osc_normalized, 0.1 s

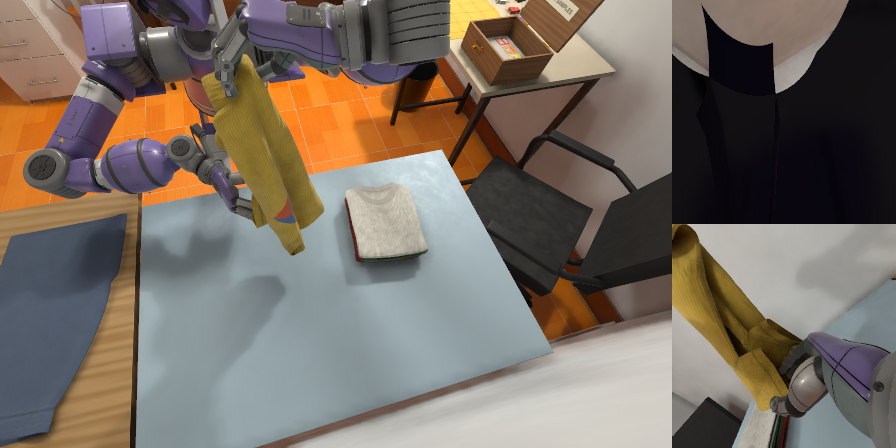R 503 92 180, 20 97 -15, 98 -20 0, 37, tips 15 21 124, 21 73 125, 4 74 125, -12 74 122. L 541 83 499, -14 -67 -73, 13 72 -68, 4, tips 16 -33 125, 21 -52 126, 3 -52 126, -12 -47 122. Base. Camera 908 109 758, -46 15 -88, 25 97 4

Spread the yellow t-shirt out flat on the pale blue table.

[0.003, 0.030, -0.004, 0.000, 0.000, 0.000, 0.23, 0.000, 0.000, 0.000, 0.000, 0.000, 0.000, 0.000, 0.000, 0.000, 0.000, 0.000, 0.000, 0.000, 0.000, 0.000, 0.000, 0.000, 0.000, 1.00, 0.000, 0.000, 0.000, 0.000, 0.000, 0.000, 0.000, 0.000, 0.000, 0.000, 0.000, 0.000, 0.000, 0.000, 0.000]
